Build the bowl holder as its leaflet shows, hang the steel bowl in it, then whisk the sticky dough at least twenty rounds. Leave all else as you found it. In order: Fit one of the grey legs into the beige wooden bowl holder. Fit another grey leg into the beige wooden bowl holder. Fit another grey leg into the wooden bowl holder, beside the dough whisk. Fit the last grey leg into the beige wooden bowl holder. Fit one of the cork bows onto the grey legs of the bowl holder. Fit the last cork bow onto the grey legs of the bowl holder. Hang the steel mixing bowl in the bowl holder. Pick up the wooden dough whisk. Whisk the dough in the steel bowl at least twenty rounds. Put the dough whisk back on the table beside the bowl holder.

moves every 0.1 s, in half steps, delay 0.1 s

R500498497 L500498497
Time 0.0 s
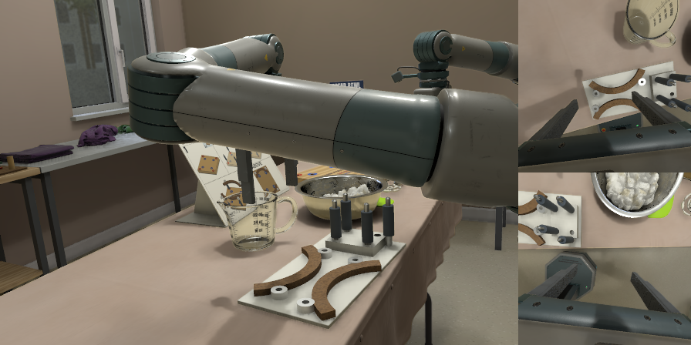C513 R602567533500600500563500578128e679516564 L502564475500600500563500578128e473509396

hold
L505500497501498498500
L514502499501496496500
L523506501500492490500
L532508503500488484500e499508504
L541510503501484480500e499508502
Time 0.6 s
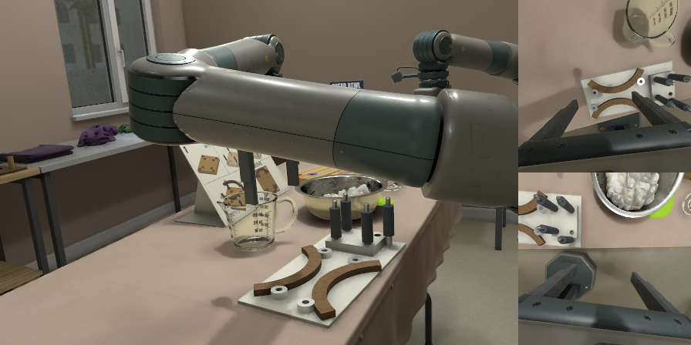C513 R602567533500600500563500578128e679516564 L504565475503600500561498579128e473510396

L553510505500480474500e499508502
L563510505499476470500e499512504
L573508509497472466500e499514507
L582506511496466461500e498520506
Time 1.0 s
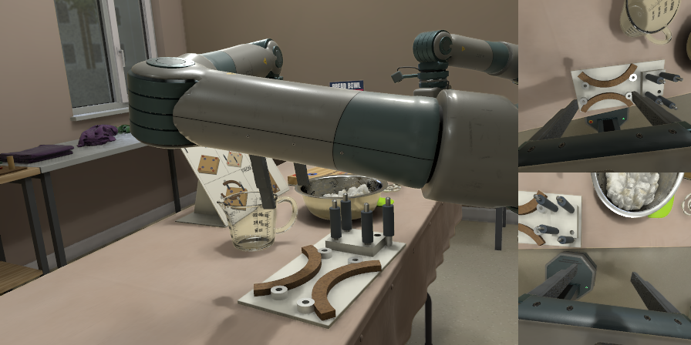C513 R602567533500600500563500578128e679516564 L512567477517599501551491586128e473511397

L591500513493462455500e497518503
L595494514490456450500e498522506
L600486517485452446500e498522506
L604478521480448442500e498526509
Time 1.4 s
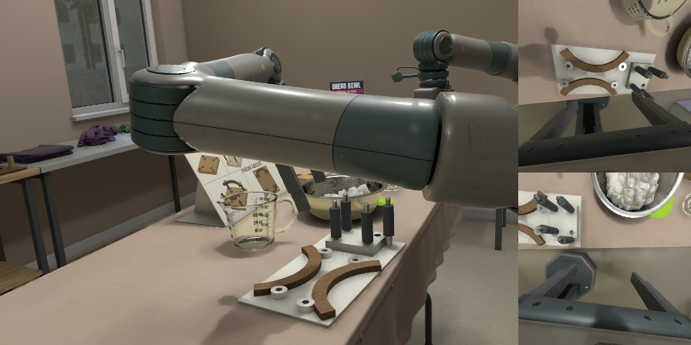C513 R602567533500600500563500578128e679516564 L527567479540592503528485595128e473513397

L605468527474444437500e498528509
L603458533468438435500e498530509
L595446539461434431500e496532502
L585438547453432428500e496534502
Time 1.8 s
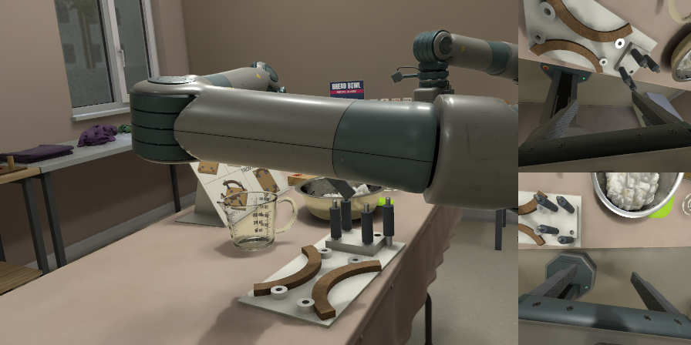C513 R602567533500600500563500578128e679516564 L543562484567574508492496600128e472517398

L575430557447430423500e498534506
L559426567440430419500e498536506
L543422577432428416500e497538503
L522422586425430412500e497540503
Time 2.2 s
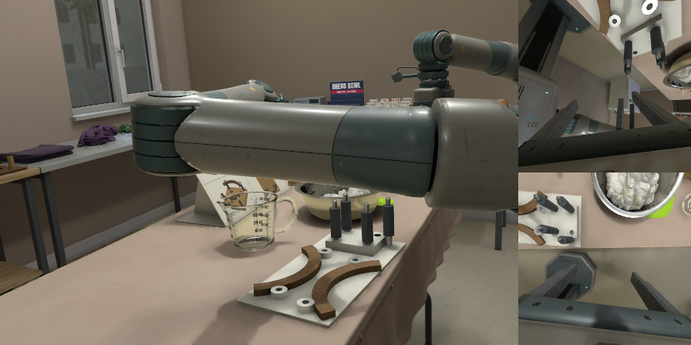C513 R602567533500600500563500578128e679516564 L555551494587545520462536585128e472522399

L500428594417430408500e497540500
L477432600414430406500e499534502
L453438604413432405500e496526492
L432446602411432403500
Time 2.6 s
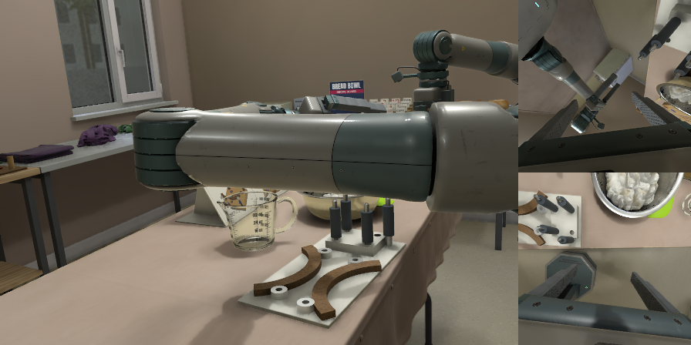C513 R602567533500600500563500578128e679517564 L556540509589513543468586540128e472526399

L412452594412432402500
L396462582414434403500
L384472568417434403500
L377484552417436403500
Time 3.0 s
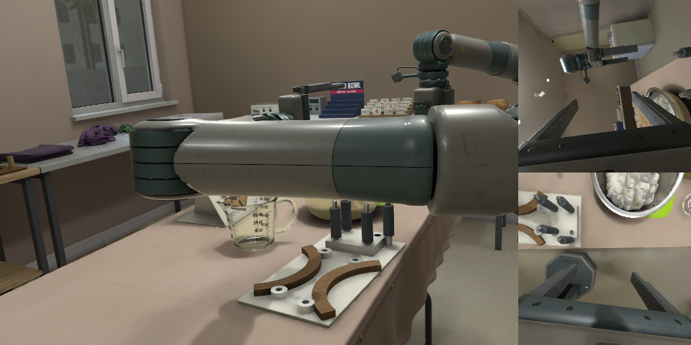C513 R602567533500600500563500578128e679517564 L542532525570497571515598488128e470528395

L378498532418438404500
L380512510420438405500
L391530490420440408500e494466454
L402548474422440409500e496468458
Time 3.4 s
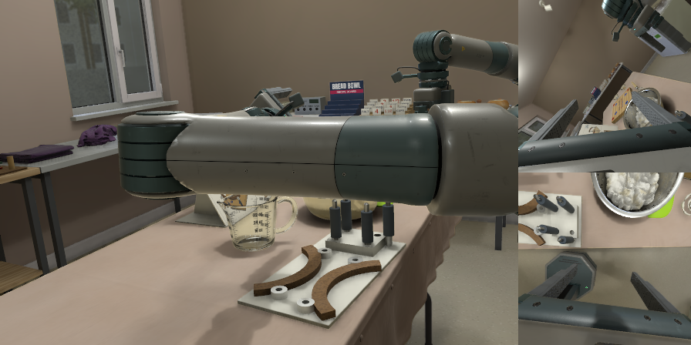C513 R602567533500600500563500578128e679517564 L522532531541505591570562465128e469523387

L420566462422442415500e498470467
L438578459424444422500e500474482
L454588462427448432500e503478503
L470594467429450441500e505482522
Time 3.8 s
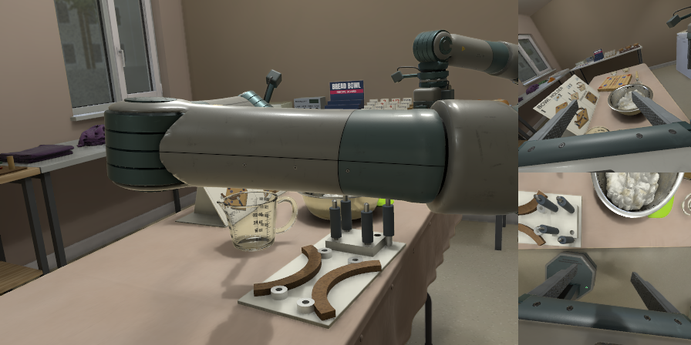C513 R602567533500600500563500578128e679516564 L509543526519531593597507478128e469519382

L483594473433452452500e509490546
L493588476437454461500e511492559
L502582473439456467500e513496565
L507576467440458472500e515498567
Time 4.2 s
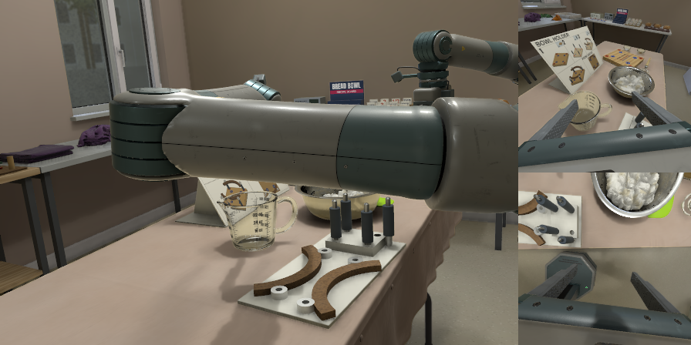C513 R602567533500600500563500578128e679516564 L506558522508560579597476508128e470518390

L513568459442460476500e516498565
L517560454445462478500e517498564
L521552447447466482500e517500558
L523544444450468485500e518500557
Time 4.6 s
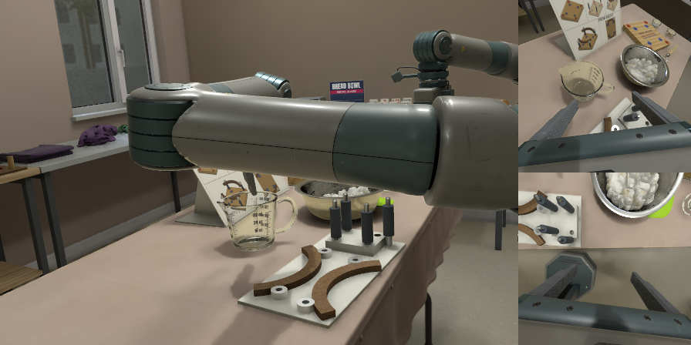C513 R602567533500600500563500578128e679516564 L507569516503582558588470538128e473517399

L524534442452470486500e518502554
L524526442455470489500e519500552
L524520442457474493500e517502545
L523514444461476497500e517502542
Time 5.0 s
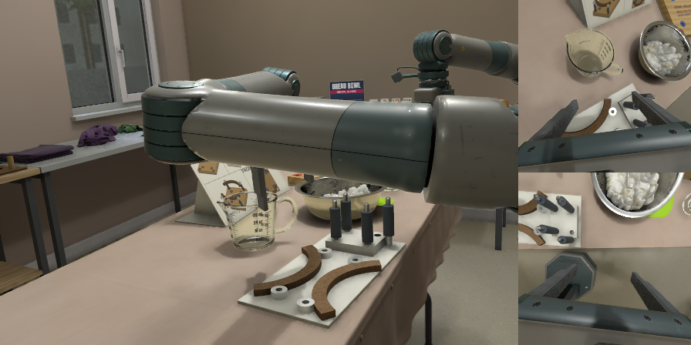C513 R602567533500600500563500578128e679516564 L511575507502594534577477559128e475517407

L521508447464480496500e515506538
L520504451468482497500e515504536
L517502454471484497500e513506531
L516500462474486500500e513502529
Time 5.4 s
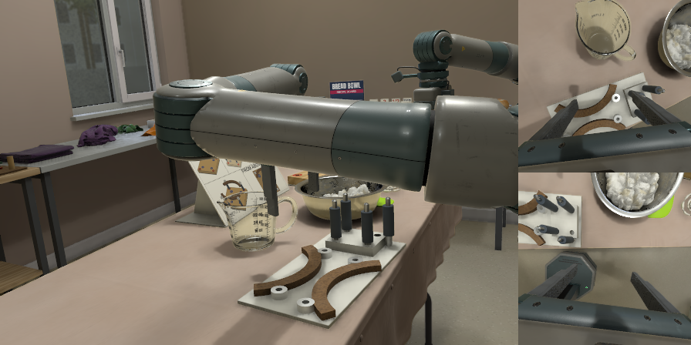C513 R602567533500600500563500578128e679516564 L515577499501599515569488571128e478518412

L514496465479488501500e511504525
L511496471483492502500
L509496476486494501500
L504496483
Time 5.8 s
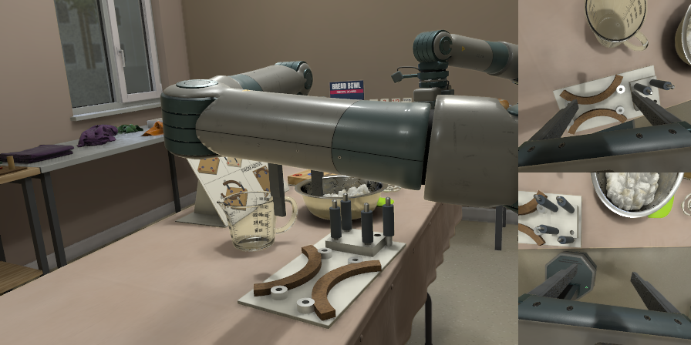C513 R602567533500600500563500578128e679516564 L517577494500600504564497576128e479518416

L503496490494496501500
L502498491497498500500
L501498496
hold
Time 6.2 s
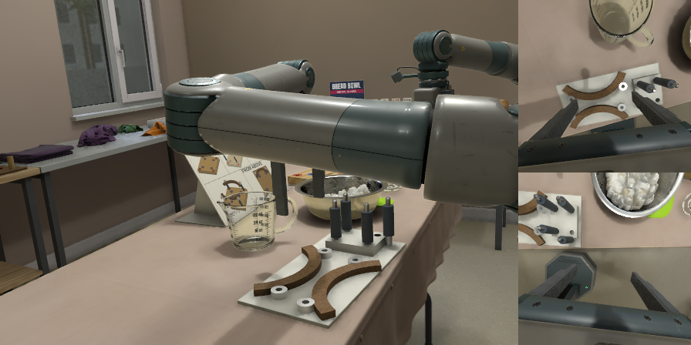C513 R602567533500600500563500578128e679516564 L517577492500600500563500578128e479517416

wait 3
L501498496
L502496494
hold
hold
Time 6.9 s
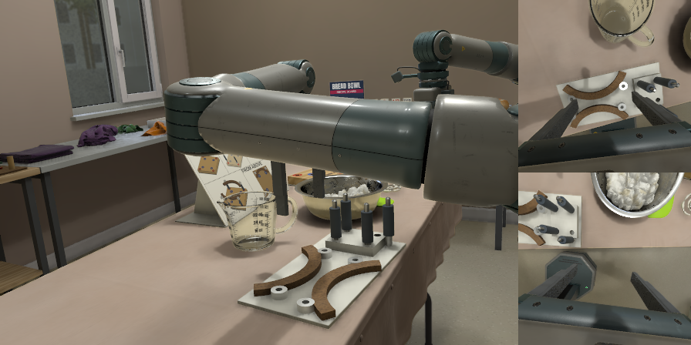C513 R602567533500600500563500578128e679516564 L517576492500600500563500578128e479517416

L500498497
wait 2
R488502490500498500500 L500498497500500500460
R473506480500496500500 L499498494500500500460
R444514464500492500500 L499498494500500500460
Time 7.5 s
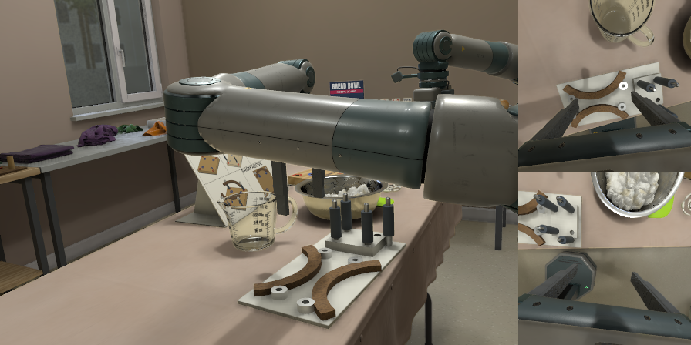C513 R602567532500600500563500578128e677516565 L517576492500600500563500578095e479517416

R419522451500488500460 L498498496500500500462
R399528440500484500460e368486518 L500498497
R391532434500482500460e353486511
R390532432500482500462
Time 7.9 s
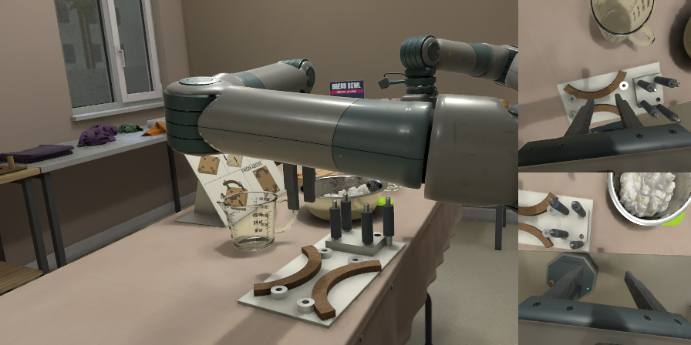C513 R589571525500600500557500582075e658514567 L517576492500600500563500578050e479517416

R394530433502484501500
R414524447502488501500
R438518459500490503500
R465510476
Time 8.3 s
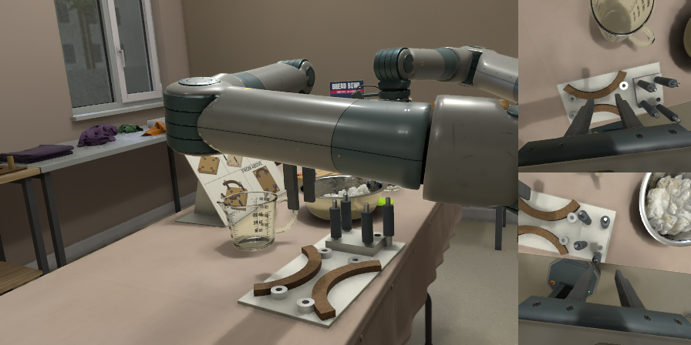C513 R572576515501600500550499586050e637513567 L517576492500600500563500578050e479517416

hold
hold
R500498497
hold
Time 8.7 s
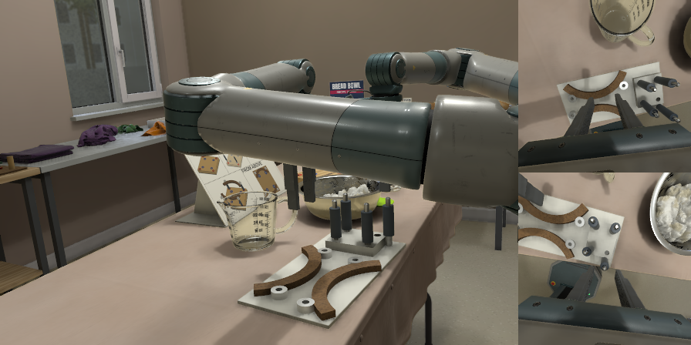C513 R569577513500600500548500587050e635514566 L517576492500600500563500578050e479517416

hold
hold
hold
R501496496
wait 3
R500512497
R500530497
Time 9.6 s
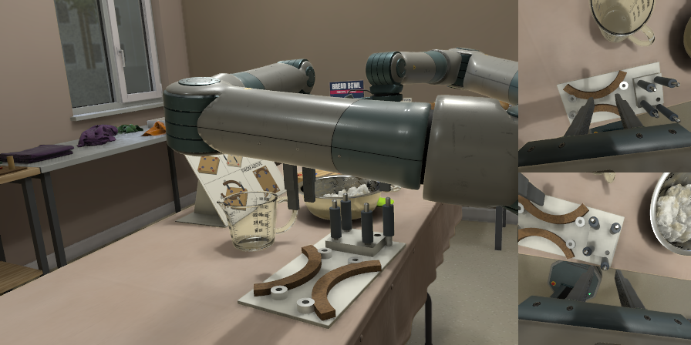C513 R569576513500600500548500587050e635514566 L517576492500600500563500578050e479517416

R500562497e492536504
R500586500e492548504
R500600500e492558504
R501600498500502500500e496558505
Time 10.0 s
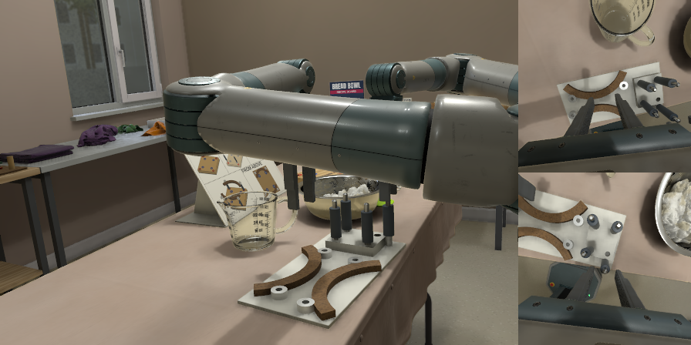C513 R569587513500600500548500587050e634520567 L517576492500600500563500578050e479517416

R501584498
R501564498500500500500
R501538498
hold
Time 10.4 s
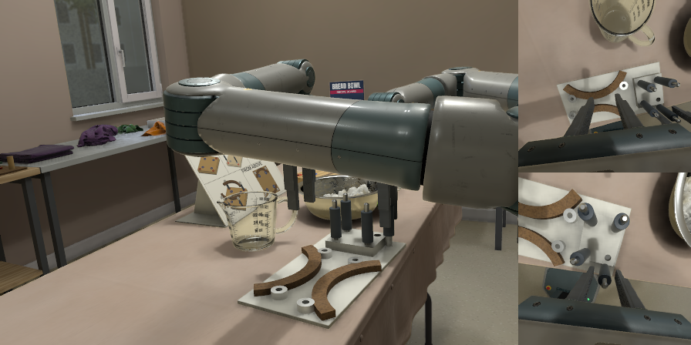C513 R569600514501600500549500587050e634528568 L517576492500600500563500578050e479517416

hold
R501498496500500500460
R501498496500500500460
R500498497500500500460
hold
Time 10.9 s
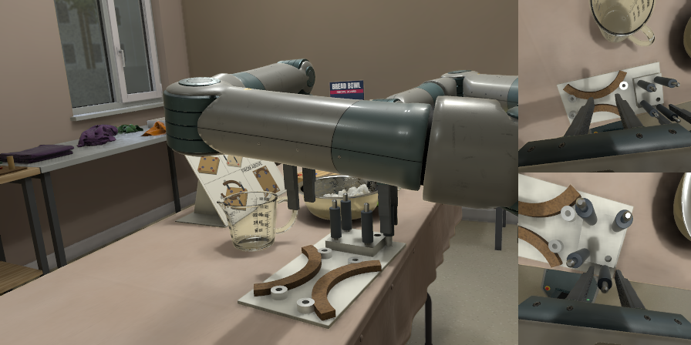C513 R569602513500600500549500587050e634528568 L517576492500600500563500578050e479517416

hold
hold
R503498497500500500475
hold
hold
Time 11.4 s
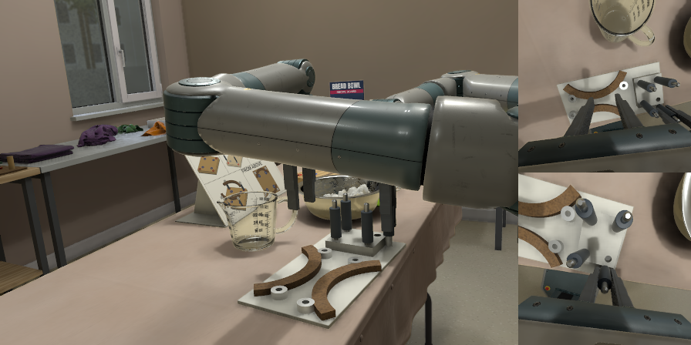C513 R569602513501600500549500587025e634528568 L517576492500600500563500578050e479517416

R500498497
hold
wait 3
R501480498
R501460498
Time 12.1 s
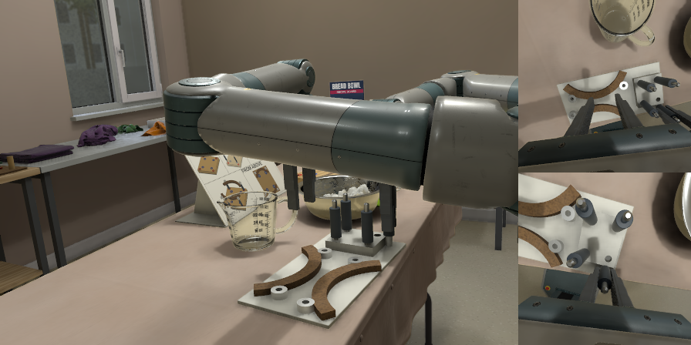C513 R569602513501600499549500587025e634528568 L517576492500600500563500578050e479517416

R500422497
R498390499
R495366506501502498500e505420494
R490360518501504498500
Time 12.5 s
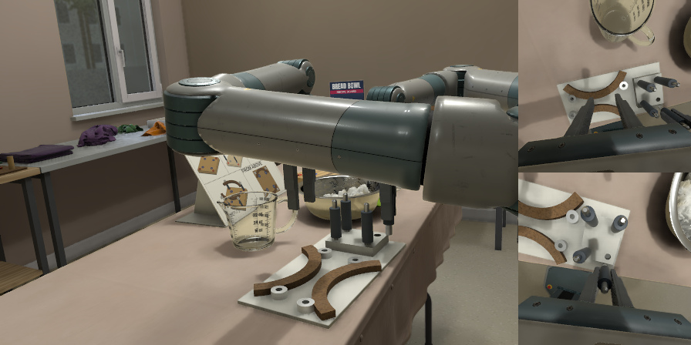C513 R569590514500600499549500587025e635520567 L517576492500600500563500578050e479517416

R479370545501508498500
R467392571500512500500
R456424601500516500500
R449454619502518501500e506492499 L503500500
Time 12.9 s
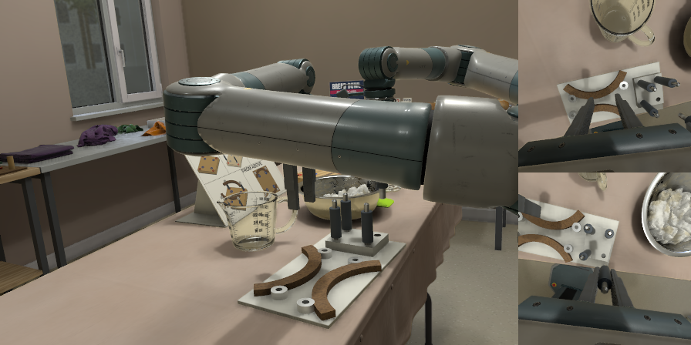C513 R565570521501600499553500585025e637511566 L517576491500600500563500578050e479517416

R446478629502520501500e497502500 L515498504
R443490632503522500500e487504500 L532498508
R439498634503522500500e476508498 L564498519
R436500631503522500500e460508495 L594498531
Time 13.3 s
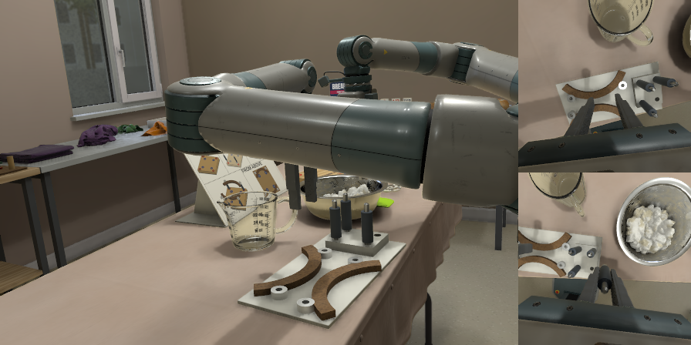C513 R556565542501600499562500579025e636511566 L520576493500600500563500578050e481516419

R428502628504522501500e450506492 L615498540
R421502624504522501500 L626496545
R410502615504522501500 L626496545500502497500
R401500610504522501500 L622498541
